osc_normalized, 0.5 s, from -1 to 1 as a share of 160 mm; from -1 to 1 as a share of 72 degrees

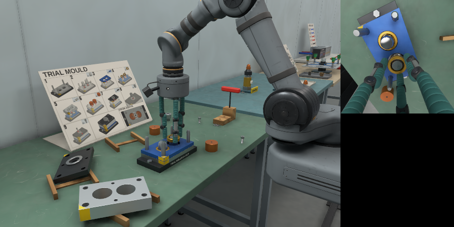R 470 151 70, 1 -1 -100, 94 34 0, 42. Base. Camera -61 819 411, 60 -74 -30, -78 -63 -1

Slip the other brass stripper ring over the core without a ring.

[0.001, 0.000, -0.081, 0.000, 0.000, 0.000, 0.43, 0.000, 0.000, 0.000]
